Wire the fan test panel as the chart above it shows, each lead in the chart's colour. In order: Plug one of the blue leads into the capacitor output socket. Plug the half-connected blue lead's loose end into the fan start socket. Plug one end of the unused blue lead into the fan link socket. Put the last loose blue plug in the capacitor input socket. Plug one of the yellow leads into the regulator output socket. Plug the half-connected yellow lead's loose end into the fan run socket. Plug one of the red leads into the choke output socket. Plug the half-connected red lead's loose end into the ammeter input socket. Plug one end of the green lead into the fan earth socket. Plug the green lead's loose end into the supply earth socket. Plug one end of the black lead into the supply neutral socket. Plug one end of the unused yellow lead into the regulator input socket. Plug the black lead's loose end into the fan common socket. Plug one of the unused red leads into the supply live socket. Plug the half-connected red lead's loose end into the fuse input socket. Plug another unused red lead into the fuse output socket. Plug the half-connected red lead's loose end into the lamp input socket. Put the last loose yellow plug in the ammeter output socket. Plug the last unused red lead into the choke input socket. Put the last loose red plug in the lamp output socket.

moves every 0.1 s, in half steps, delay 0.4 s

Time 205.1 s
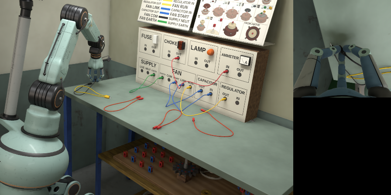C519 R432642728497597524513524404008t500488644i510505645m489505645e419542636

R588484495535546519500i483495491
R583488497535546519500
R578492499534544518500m517496490
R572494501531542519500
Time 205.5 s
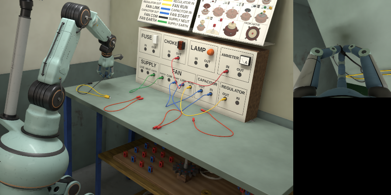C519 R449635727494590542488541410008t500488644i510505645m489505645e422539628

R572494503531542519500
R571496504530540516500t500505498i483494490
R575500509531540514500
R579502515530538516500i482495490
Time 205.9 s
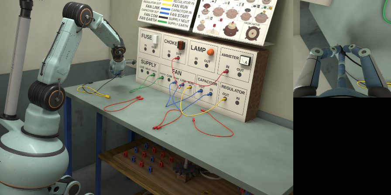C519 R467632727501576565454558433007t500488644i510505645m489505645e426538624

R582504523528536515500m518496491
R576504527524532511500
R555502528516520508500m518496490
R531500523t500504498
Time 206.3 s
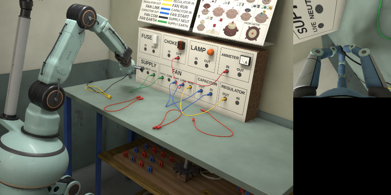C519 R483631728514561578430562464007t500488644i510505645m489505645e430540626

R511500514503504499500
R502500505
hold
R500500500m519495489
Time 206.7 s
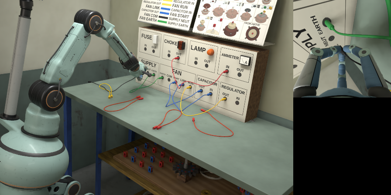C519 R499632733526550583419558490007t500488644i510506646m489506645e437546631

R503500504t500503498
R509500509502498501500
R515500511503498499500m518496490
R513498510t500503499
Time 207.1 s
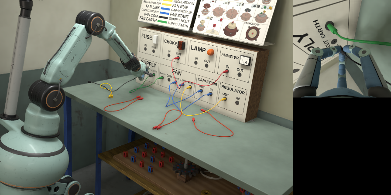C519 R501632735527549583420559492007t500488644i510506646m489506645e437547632

R505500509m519496489
R500500509i481495489
R500502509
R504500506i482496490m518496490
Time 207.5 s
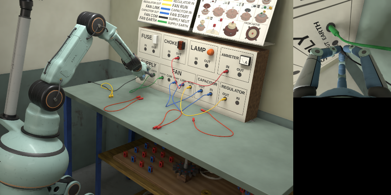C519 R503632737527548584420559492008t500488644i510506646m490506645e439548633

R506500505
R506500505m518496490
R506500505t500502499
hold
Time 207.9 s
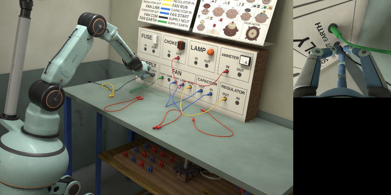C519 R503632738527548584420559492008t500488644i510506645m490506645e439549634

Ri481495489
hold
hold
R509502509t500504498i476493485m523493486
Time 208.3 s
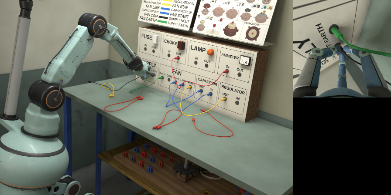C519 R504632739527548584420559492008t500489644i510506646m490507645e440550635

R515502516t500512494i469488476m530488477
R517500517t500512494i468487474m531487476
R519502520i468486474m531486475
R515504516t500515491i473483478m527483478
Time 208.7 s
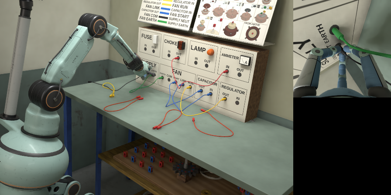C519 R504632739527547584420559492008t500488644i510506646m490507645e440550635

R512504512500500500500
R506506507t500512492
R497506501
R496504498
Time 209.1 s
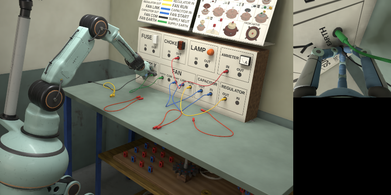C519 R506631741527547584420559492006t500492642i509508645m490508645e441552636

R496504498
Rt500515491i473485479m527486479
hold
hold
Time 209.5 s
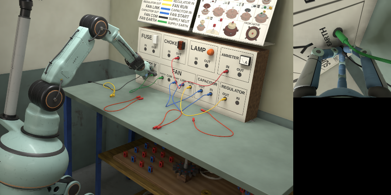C519 R506631741527547584420560492005t500491642i510506645m489506645e441551636

R498502499
hold
R496502498
hold
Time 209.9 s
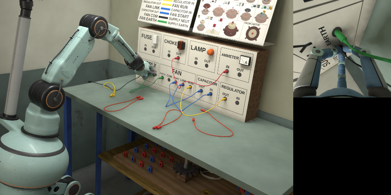C519 R506631741527547584420560492005t500490642i510505645m489505645e441551636

hold
R498502499t500513493i479490486m521490486
R500502500t500504498i492496496m508496496
Rt500499500i501500500m499500500
hold
R496502498t500497500i502501499m498501499
R493500492t500496500i503502499m497502499
R484494477498496499500
R475486459500490496500t500498500i503502500m497502500
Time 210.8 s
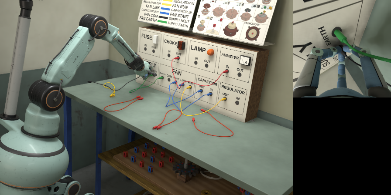C519 R506631741527547584420559492008t500489643i511505646m488505646e441551636

R456478442500472487500t500497502i504503501m497503501
R437478433497452479500t500496503i504503501m497503501
R421484439496438471500t500495503m498503501
R416490454495432469500i502502501m498502501
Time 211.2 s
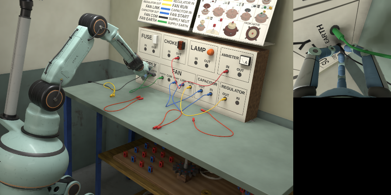C519 R504631738526548584420560491015t500485643i514507645m485507645e440549634

R412496470495428469500t500497501
R412500481496426467500
R411504492496424467500
R411506500494424466500t500504500i496498500m504498500
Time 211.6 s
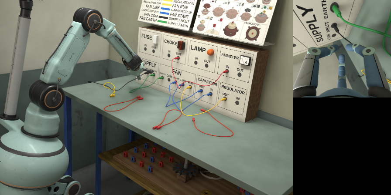C519 R490627725506546588437570468024t500481645i518510646m482510646e436543626

R411510511495422464500
R410514518496424465500t500504500i496497500m504498500
R412524527496426467500t500504500i496497500m504498500
R413534534495428469500t500504500i496497500m504498500
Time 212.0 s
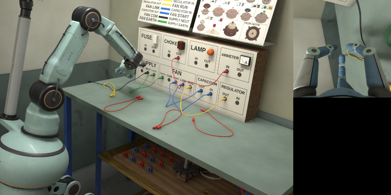C519 R471626721473552581480579442027t500478646i518511646m481511646e435542624

R426552540496436471500t500504500i496498500m504498500
R442564539498448477500t500504500i496498500m504498500
R461558531499466484500t500504500i496498500m504497500
R478542518499484493500t500504500i495497500m504497500
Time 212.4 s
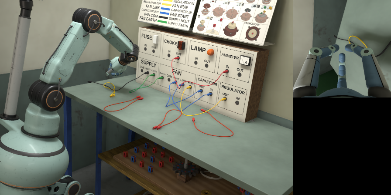C519 R451630723449565556533575443017t500483646i514508647m485508647e435545631

R490520507t500504500i495497500m505497500
Rt500504501i495497500m505498500
Rt500504500m504498499
Rt500502499i496498498m504498498
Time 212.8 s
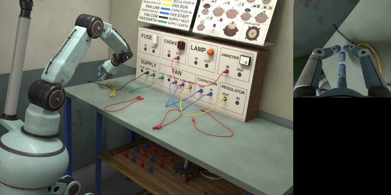C519 R438642730444576533565565461007t500489646i510506647m490506647e435553643

R499500502t500505497i492496496m507496496
R493504514
R487508527501502498500i493496496
R483510532
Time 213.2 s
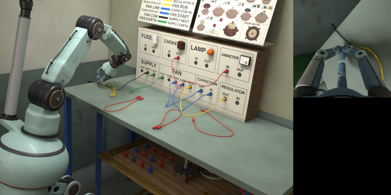C519 R436645731443576532566565462000t500492648i507504648m493504648e435554645

R485510528m507496497
R492512518
R497514507
R499512502
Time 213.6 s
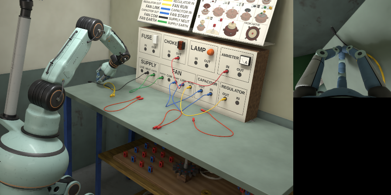C519 R435646735444576532566564462000t500492647i506503648m493503647e435555647

R500512500
Rt500509496i488493493m512494493
Rt500518490i477487483m523488483
Rt500526482i468482471m531483471
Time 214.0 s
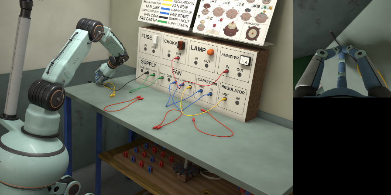C519 R433649738444577532566564462000t500492647i506503648m493503648e434558650

Rt500526482m532483471
Rt500525483m531483472
R500502500
R500504500
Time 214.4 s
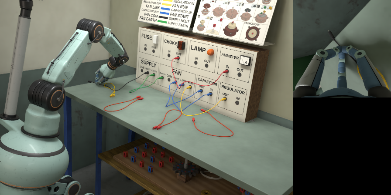C519 R433650738444576533566564462000t500493647i505503647m495502647e435558650

hold
hold
R501504494
R501504485
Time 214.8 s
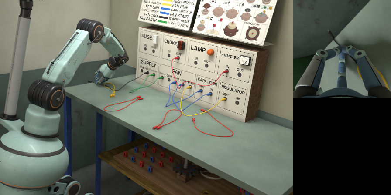C519 R433650738444576533566564462000t500494646i505502647m495502647e435558650

R504504473
R504504462
R507504452
R509504449
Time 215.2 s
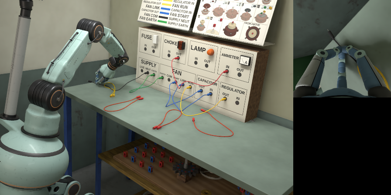C519 R433650738444576533566565462000t500493646i505502647m495502647e435558650

R508504446
R508504446
R507504448
R507504457
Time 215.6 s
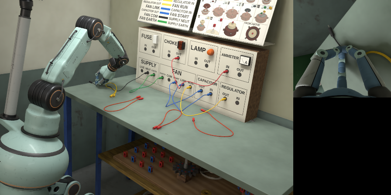C519 R434650729444576533566565462000t500493646i505502647m495502647e435554646

R505504469
R503502479m530483473
R502496486t500517489i477488481m522488482
R504488491t500501496i495498494m504498494
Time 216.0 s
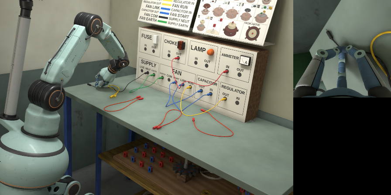C519 R436650719444576533566565462000t500493646i505502647m495502647e434550640

R510476493t500490500i509506499m491506499
R511466494t500489501i510506500m490506500
R512460493
R512460493
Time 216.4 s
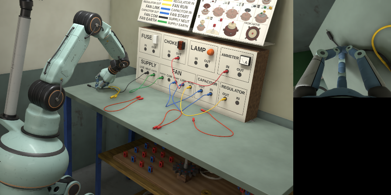C519 R436649715444576533566565462000t500493646i505503647m495502647e434548637

R509474495t500499500
hold
hold
hold
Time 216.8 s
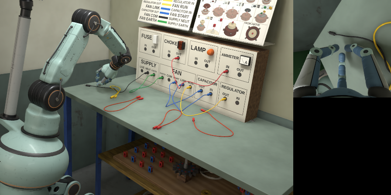C519 R439642713444576533566564462018t500482647i514508646m485508646e433546634

R503482493499496497500t500505500i496498500m504498500
R510462483498486490500
R518454466497464474500t500505500i496498500m504498500
R525460456494444460500t500503498i496498498m504498498
R526470455493432453500t500508496i489494494m511494494
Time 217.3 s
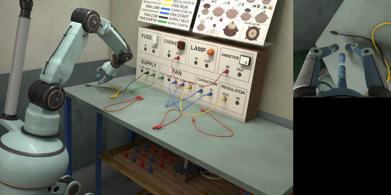C519 R440640713444576533566564462020t500482647i515509647m484509646e432545633

R526480455492428450500t500502499i497498498m503498498
R526490455492428450500t500505498i493496497m506496497
R526496455491426447500t500504498m505497497
R523506456491426447500t500508496i490494494m510495494
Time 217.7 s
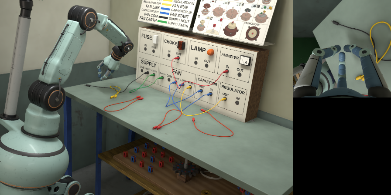C519 R444632706453586518584550479009t500488646i511506646m489506646e429541629

R525516456493426448500t500502499i497498498m503499499
R525532461493432453500t500496502i505503502m496503503
R524544467494440457500
R516544479494458471500t500497502i503502502
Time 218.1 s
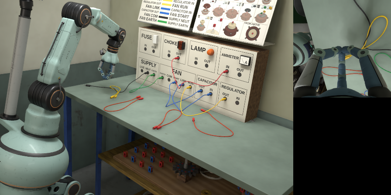C519 R450629696484599496595516527000t500492644i506503644m493503644e423538625

R510536489497476483500
R504522497
hold
hold
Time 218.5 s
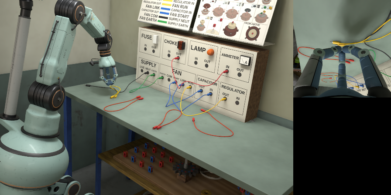C519 R457635687523597493570489570005t500489646i509505645m491505645e418534619

hold
R501512489500510500500
R500522480500520500500
R501526478500524500500
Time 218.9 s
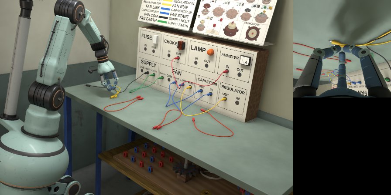C519 R458640686530595494562485577008t500488647i510506646m490506646e417534619

R500526480500524500500
R500524487
R500518496500504500500
R500514500
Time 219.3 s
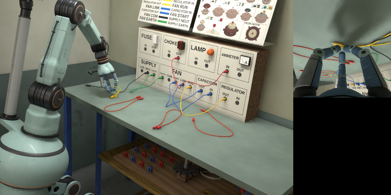C519 R458643684530595492567485573008t500488647i510506646m490506646e418534620

R500510500
R500506500
hold
hold
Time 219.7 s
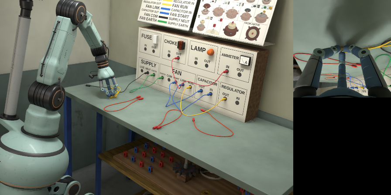C519 R458648681529595489575485565008t500488647i510506646m490506646e419535622

R493502501
R485502504
R476502509
R471502511500500500500m502498500
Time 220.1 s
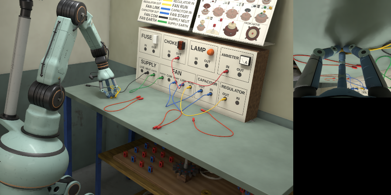C519 R458649681529595489575485565008t500488647i510506646m489506646e419536622

R473502510m503498500
R480502506t500494500i505503500m498500499
R488496503
R492488503m498500498
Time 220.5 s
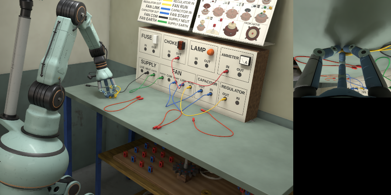C519 R455649682529595489575485565010t500488647i510506646m487508647e418535623

R495474502
R495462502m499501500
R494456504
R494456504
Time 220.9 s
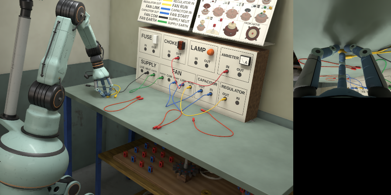C519 R451649683529595489575484565016t500483647i513508646m486508647e418535623

R496472500
R498490499
hold
hold
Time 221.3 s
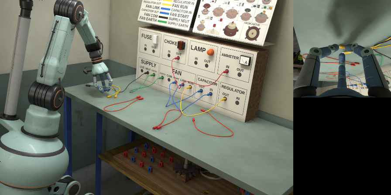C519 R450641684529595489575484565019t500482647i515509646m485508646e416534619

R513504501500498504500
R526508501499492513500
R536512499494484526500
R538512498493478539500
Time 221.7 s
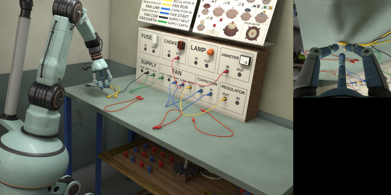C519 R449637684529595489575485565019t500482647i515509646m485509646e416533617

R539512501492474545500
R539512503493474543500
R532512502494482532500
R526508501498488519500
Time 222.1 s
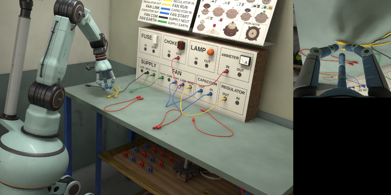C519 R454639684520597489572493569019t500482647i515509646m485509646e418534619

R513504500
R504502497499498502500
hold
R500500500
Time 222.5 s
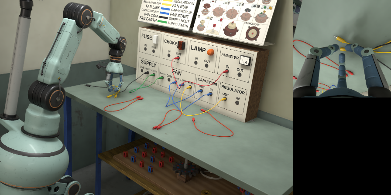C519 R461642684492598485558517580019t500482647i515509646m485509646e426540627

R497502501
R484510497
R469520495
R471522495
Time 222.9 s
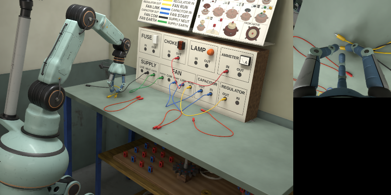C519 R463642684489598484555520581019t500482647i515509646m485509646e428541628

R482520496498500499500
R492516498
R498514499
R500510500
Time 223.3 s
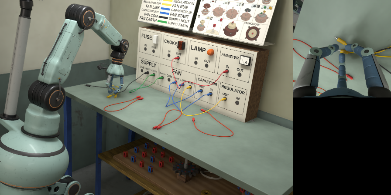C519 R459644683489598484555519581019t500482647i515509646m485509646e427540628

R500506500
hold
hold
R500502500
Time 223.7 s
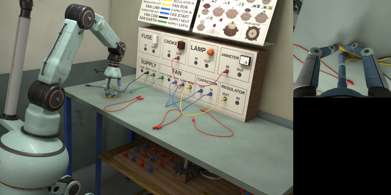C519 R457648682489598483555520581019t500482647i515509646m485509646e427541629

R499504497
hold
R499504497
R497506496
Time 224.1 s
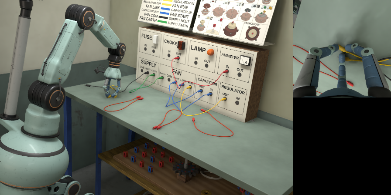C519 R457649682489598483555520581019t500482647i515509646m485509646e427541629

hold
hold
R498506499
Rt500499501
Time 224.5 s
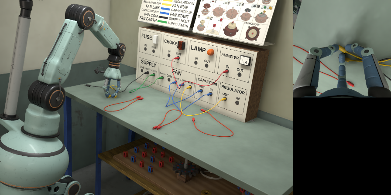C519 R457649682489598483555520581019t500483646i515509646m485509646e427541629

hold
hold
R501506498496500503500i496498500m504498500
R501508498493500506500
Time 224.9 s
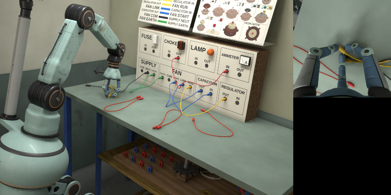C519 R456649682489598483555520581019t500482646i515509646m485509646e427540629

Rt500499500i496498500m504498500
R498506499i500499500m504498500
Rt500501500i499500500m501500500
Rt500505499i494496497m506497497
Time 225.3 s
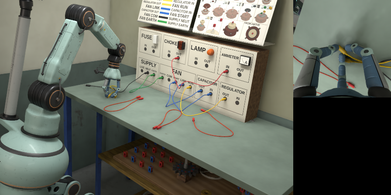C519 R456649681488597481554522581017t500483646i514508647m486508646e427541629

R499502497t500505498i492496496m506497496
R499498497m506496496
R500490500
R500480500t500504498i492495495m507496496
